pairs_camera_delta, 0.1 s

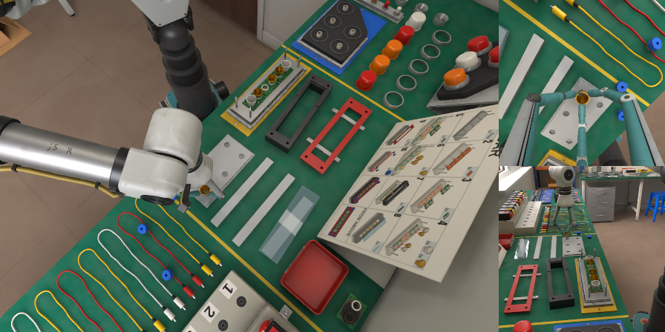R -113 60 686, 1 36 93, -82 -53 21, 25, tips 0 -18 199, 17 10 199, -16 10 199. Base. Camera 1483, -1 -36 -93

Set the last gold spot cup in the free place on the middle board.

position x=+10 y=-36 z=-33 grip=-15 thumb thumb_x=+0 thumb_y=+2 thumb_z=-1 index index_x=-2 index_y=-1 index_z=-1 middle middle_x=+3 middle_y=-2 middle_z=+0 | base forward=+0 left=+0 turn_left=+0.0
